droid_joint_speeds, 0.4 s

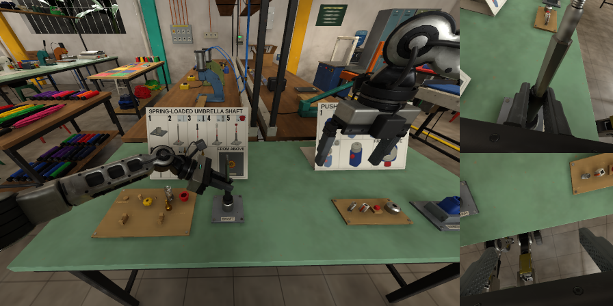R joints 115 60 -96 110 -73 101 -129, 393 -261 289, 0 0 -100, 0 -100 0, 110. L joints 63 37 -76 89 -61 46 -63, 472 -4 130, 0 -87 -50, -100 0 0, 19. Torso joints 397. Base. Camera 127 -2 505, 80 -1 -59, -2 -100 0

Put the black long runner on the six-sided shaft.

[0.00, 0.00, 0.00, 0.00, 0.00, 0.00, 0.00, 0.00, -0.02, -0.01, 0.00, -0.02, 0.00, 0.00, -0.03, 0.68, 0.000, 0.000, 0.000, 0.000]
